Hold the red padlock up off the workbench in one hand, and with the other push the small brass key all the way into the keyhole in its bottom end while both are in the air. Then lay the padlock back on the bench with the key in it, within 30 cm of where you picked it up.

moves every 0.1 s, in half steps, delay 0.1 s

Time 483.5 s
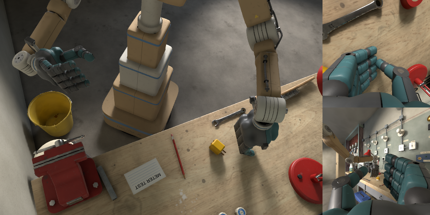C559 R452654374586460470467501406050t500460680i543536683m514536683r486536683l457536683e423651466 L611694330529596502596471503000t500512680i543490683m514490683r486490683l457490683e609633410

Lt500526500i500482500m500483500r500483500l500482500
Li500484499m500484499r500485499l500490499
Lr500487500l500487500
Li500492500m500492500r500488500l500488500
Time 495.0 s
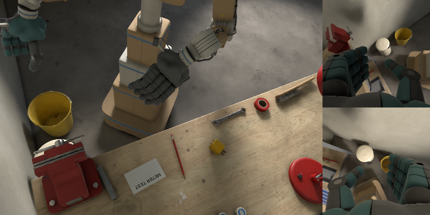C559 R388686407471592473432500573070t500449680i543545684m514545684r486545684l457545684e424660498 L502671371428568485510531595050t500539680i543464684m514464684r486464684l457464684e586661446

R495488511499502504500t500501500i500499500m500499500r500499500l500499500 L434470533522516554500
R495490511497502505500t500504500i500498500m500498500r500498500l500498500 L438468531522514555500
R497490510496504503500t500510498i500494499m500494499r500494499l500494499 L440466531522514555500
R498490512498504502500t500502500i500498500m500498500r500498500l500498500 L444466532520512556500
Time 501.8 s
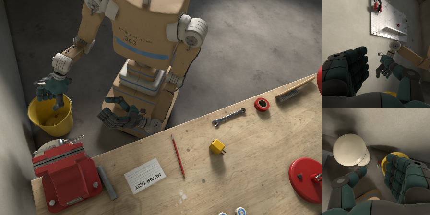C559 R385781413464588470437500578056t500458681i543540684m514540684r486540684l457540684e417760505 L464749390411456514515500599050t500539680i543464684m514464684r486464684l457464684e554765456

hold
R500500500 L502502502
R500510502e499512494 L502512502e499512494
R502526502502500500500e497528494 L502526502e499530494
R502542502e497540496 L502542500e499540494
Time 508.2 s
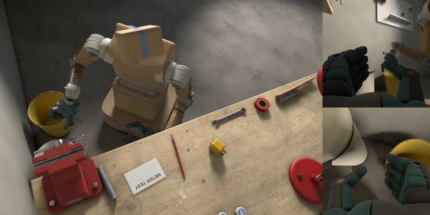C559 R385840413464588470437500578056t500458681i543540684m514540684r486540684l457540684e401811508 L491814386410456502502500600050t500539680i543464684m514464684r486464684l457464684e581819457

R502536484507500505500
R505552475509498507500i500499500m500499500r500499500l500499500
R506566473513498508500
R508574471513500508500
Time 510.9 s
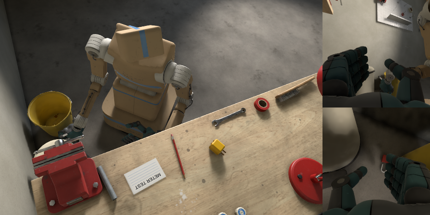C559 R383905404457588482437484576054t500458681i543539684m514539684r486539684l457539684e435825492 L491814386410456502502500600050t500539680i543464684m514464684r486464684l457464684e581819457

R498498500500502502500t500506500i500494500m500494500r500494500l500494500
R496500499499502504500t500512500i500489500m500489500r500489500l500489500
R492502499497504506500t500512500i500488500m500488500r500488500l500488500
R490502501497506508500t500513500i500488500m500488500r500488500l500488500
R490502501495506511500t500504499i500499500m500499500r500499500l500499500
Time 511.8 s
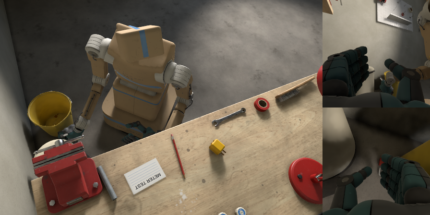C559 R380907405447583482443481580023t500475679i543524683m514524683r486524683l457524683e437825491 L491814386410456502502500600050t500539680i543464684m514464684r486464684l457464684e581819457

R486506500497504506500t500501500i500499500m500499500r500499500l500499500
R482508499t500507498i500497499m500497499r500497499l500497499
R480512499498502502500t500494503i500502501m500502501r500502501l500502501
R480512499i500501501m500501501r500501501l500501501
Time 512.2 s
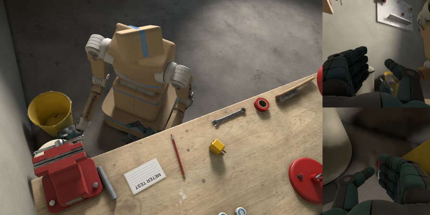C559 R376909404442580482447480582013t500481678i543520682m514520682r486520682l457520682e436825489 L491814386410456502502500600050t500539680i543464684m514464684r486464684l457464684e581819457

R484512498
R490510497
R496510501
R498510500
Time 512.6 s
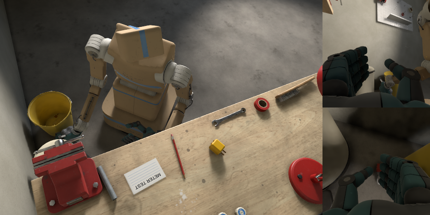C559 R373912404442579482447480583018t500477680i543521683m514521683r486521683l457521683e433825487 L491814386410456502502500600050t500539680i543464684m514464684r486464684l457464684e581819457

R500508500
R500506502
R502504502
hold
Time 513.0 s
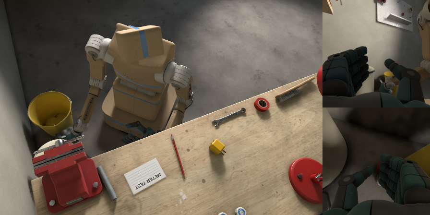C559 R372915404442579482447480583019t500476680i543521683m514521683r486521683l457521683e433826486 L491814386410456502502500600050t500539680i543464684m514464684r486464684l457464684e581819457

hold
hold
R500498500
R500502500
R498502500
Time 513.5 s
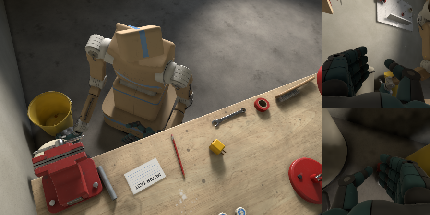C559 R373916404442579482447480583019t500476680i543521683m514521683r486521683l457521683e433826486 L491814386410456502502500600050t500539680i543464684m514464684r486464684l457464684e581819457

R500502500
R500500500
hold
hold
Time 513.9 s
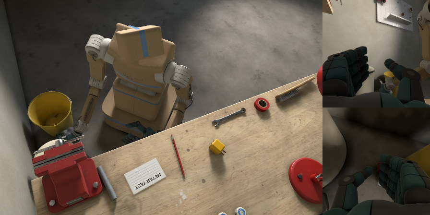C559 R373917404442579482447480583019t500476680i543521683m514521683r486521683l457521683e433826485 L491814386410456502502500600050t500539680i543464684m514464684r486464684l457464684e581819457

R500498500
R500500500
R500502500
hold
hold
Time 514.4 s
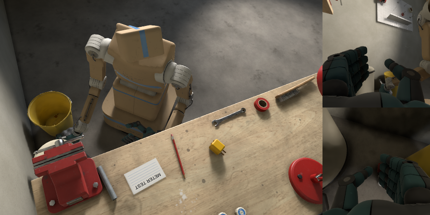C559 R373917404442579482447480583019t500476680i543521683m514521683r486521683l457521683e433826485 L491814386410456502502500600050t500539680i543464684m514464684r486464684l457464684e581819457

R505500503500496500500
R509500505500492500500
R518500510500484500500
R524500511500478500500
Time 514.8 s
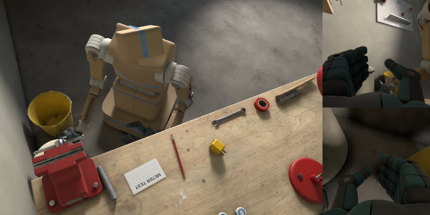C559 R374917404443579480443480580019t500476680i543521683m514521683r486521683l457521683e433826486 L491814386410456502502500600050t500539680i543464684m514464684r486464684l457464684e581819457

R528500512500476500500l500501500
R532500512500474500500
R534500511500472500500
R534500511498472498500
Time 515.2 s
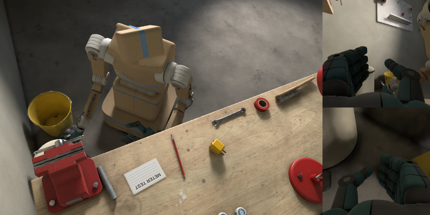C559 R380917406447579470429479568019t500476680i543521683m514521683r486521683l457521683e437825493 L491814386410456502502500600050t500539680i543464684m514464684r486464684l457464684e581819457

R536502513498470498500
R538502513500466498500
R540502513500466498500
R538502513500466498500
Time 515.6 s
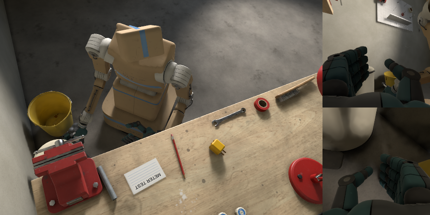C559 R387917408456579458415479549020t500476680i543522684m514522684r486522684l457522684e440823501 L491814386410456502502500600050t500539680i543464684m514464684r486464684l457464684e581819457

R540502513499464496500l500499500
R540502513499464496500
R542502510501466496500
R544502508503466494500
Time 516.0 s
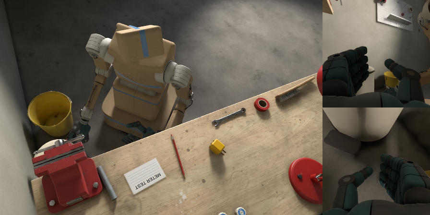C559 R395917410469580448405478524020t500476680i543523684m514523684r486523684l457523684e441821508 L491814386410456502502500600050t500539680i543464684m514464684r486464684l457464684e581819457

R544502508503466494500l500498500
R543502506503466494500
R545502506503464492500
R547502505503464492500l500497499
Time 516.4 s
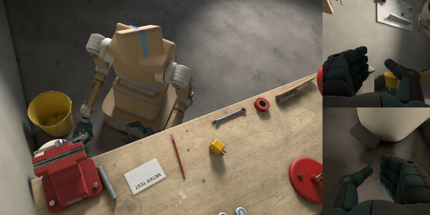C559 R404917411484582445402480499020t500476680i543523684m514523684r486523684l457523684e440820512 L491814386410456502502500600050t500539680i543464684m514464684r486464684l457464684e581819457

R547502505505466491500
R549502503505466491500
R553500501505464491500l500496499
R555500500505466491500
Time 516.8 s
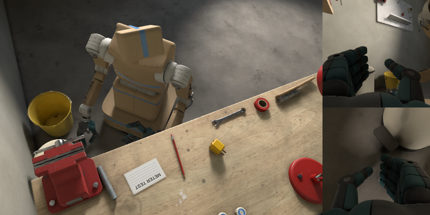C559 R414917412501585447405484472020t500476680i543522684m514522684r486522684l457523684e439820513 L491814386410456502502500600050t500539680i543464684m514464684r486464684l457464684e581819457

R555502500505468491500
R556502498505468493500l500496499
R560502498505470493500
R560502498505470495500
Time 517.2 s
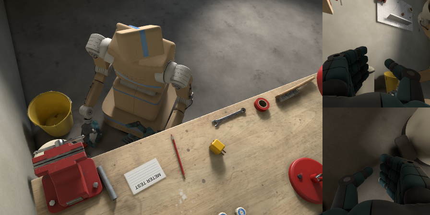C559 R425917411515587452414487450020t500476680i543522684m514522684r486522684l457522684e440820511 L491814386410456502502500600050t500539680i543464684m514464684r486464684l457464684e581819457

R558504498505470495500l500496499
R554502496505474495500
R542502498503480495500l500496499
R530502500503488495500
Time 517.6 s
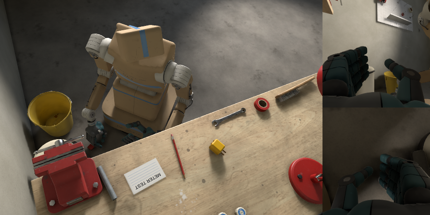C559 R436917411524588460426490433019t500476680i543522684m514522684r486522684l457521684e444822507 L491814386410456502502500600050t500539680i543464684m514464684r486464684l457464684e581819457

R516500500501494496500l500496499
R506494501t500497500i500502500m500502500r500502500l500499499
R500482500t500491500i500508500m500508500r500508500l500505499
R494468501501502496500t500486500i500514500m500514500r500514500l500513500
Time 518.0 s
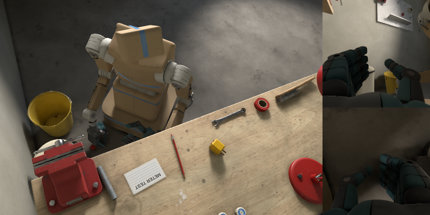C559 R439917411527589462429491430020t500475680i543521683m514521683r486521683l457521683e446822506 L491814386410456502502500600050t500539680i543464684m514464684r486464684l457464684e581819457

R484464502505508495500t500486500i500514500m500514500r500514500l500513500
R478470505511516494500l500509500
R473480506517528494500
R466488505521536493500l500502500
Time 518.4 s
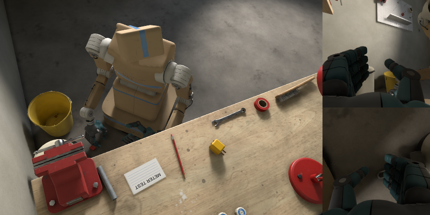C559 R435910411526590465422498437047t500463681i543535683m514535683r486535683l457535683e443822507 L491814386410456502502500600050t500539680i543464684m514464684r486464684l457464684e581819457

R462492505525540492500
R463494507527542492500
R463494509527542492500
R463494507527542492500
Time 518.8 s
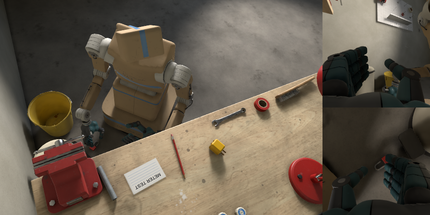C559 R427909413522594475407513465050t500461681i543536683m514536683r486536683l457536683e437822505 L491814386410456502502500600050t500539680i543464684m514464684r486464684l457464684e581819457

R463494507527542492500
R463494507525542492500
R465496507525540492500
R469496506523536493500
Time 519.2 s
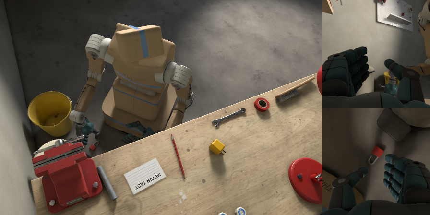C559 R419909415522597487403522500050t500461681i543536683m514536683r486536683l457536683e428823500 L491814386410456502502500600050t500539680i543464684m514464684r486464684l457464684e581819457

R474494504518526496500
R484496504512516498500
R492496501506508499500
hold
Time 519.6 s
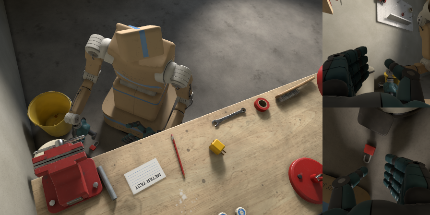C559 R414908416524597495405525520050t500461681i543536683m514536683r486536683l457536683e422822495 L491814386410456502502500600050t500539680i543464684m514464684r486464684l457464684e581819457

R500496500
hold
hold
hold
R502498498498492500500
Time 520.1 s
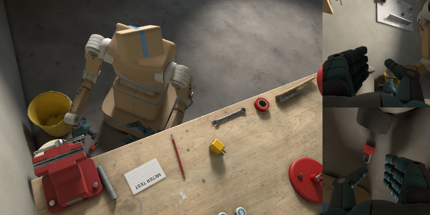C559 R414908416524597495405525520050t500461681i543536683m514536683r486536683l457536683e421822495 L491814386410456502502500600050t500539680i543464684m514464684r486464684l457464684e581819457

R505498493498484502500
R509500489499472504500
R514500484499458506500
R516500482497450506500
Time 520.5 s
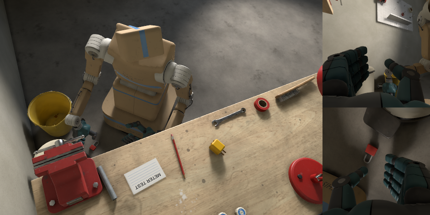C559 R415909414523597498403523504050t500461681i543536683m514536683r486536683l457536683e422823493 L491814386410456502502500600050t500539680i543464684m514464684r486464684l457464684e581819457

R515500480497448506500
R515500480497448508500
R515500480497448508500
R515502480497448508500
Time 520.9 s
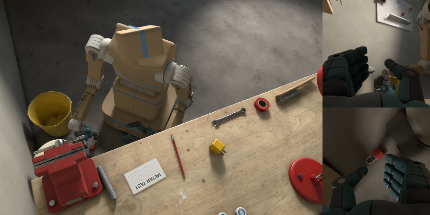C559 R419909410517598504408517465050t500461681i543536683m514536683r486536683l457536683e428825485 L491814386410456502502500600050t500539680i543464684m514464684r486464684l457464684e581819457

R515502480497448506500
R517500479497448506500
R516500482499450508500
R514504482499454506500
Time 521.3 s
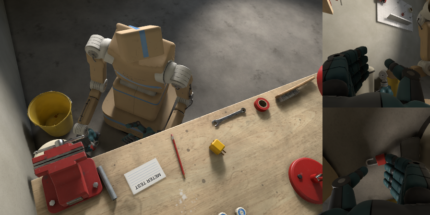C559 R422910406510599507428512431050t500461681i543536683m514536683r486536683l457536683e435826479 L491814386410456502502500600050t500539680i543464684m514464684r486464684l457464684e581819457

R510510482497460505500
R504518485497474505500
R500520488498488502500
R497518492
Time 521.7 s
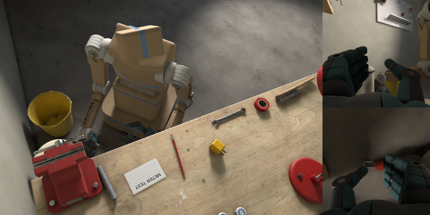C559 R424914402504600508448509415050t500461681i543536683m514536683r486536683l457536683e439826474 L491814386410456502502500600050t500539680i543464684m514464684r486464684l457464684e581819457

R497512496
R498504498
hold
hold
